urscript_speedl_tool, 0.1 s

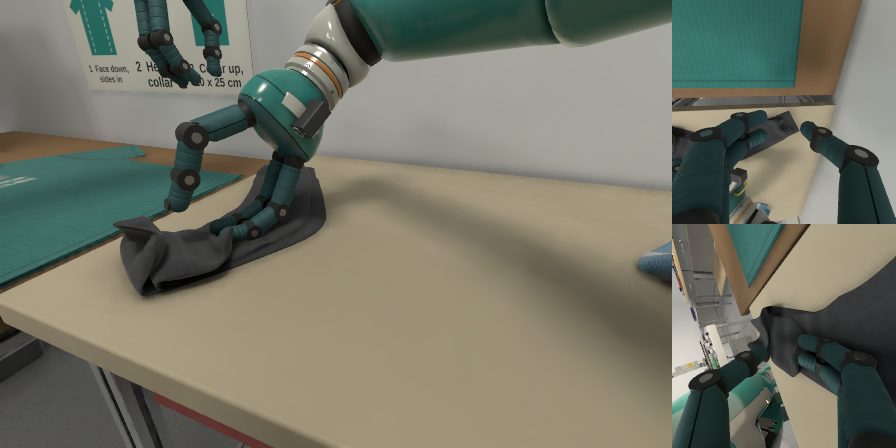R -113 117 267, -58 65 -49, 49 76 42, 33, tips 0 -27 145, 12 23 146, -12 23 146. L -185 4 493, 21 97 12, 37 -19 91, 36, tips 0 27 146, 12 -26 146, -12 -26 146. Base. Head 22 26. Camera 953, 0 43 90, 100 0 0

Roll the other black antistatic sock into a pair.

speedl(in_tool([0.000, 0.000, 0.000, 0.00, 0.00, 0.00]), a=5) # right
rq_move(172) # right
set_thumb([0.000, 0.000, 0.000]) # right
set_index([0.000, 0.016, 0.003]) # right
set_middle([0.000, 0.018, 0.001]) # right
speedl(in_tool([0.000, 0.000, 0.000, 0.00, 0.00, 0.00]), a=5) # left
rq_move(181) # left
set_thumb([0.000, 0.000, 0.000]) # left
set_index([0.000, 0.000, 0.000]) # left
set_middle([0.000, 0.000, 0.000]) # left
set_base([0.000, 0.000, 0.00])
set_head([0.00, 0.00])
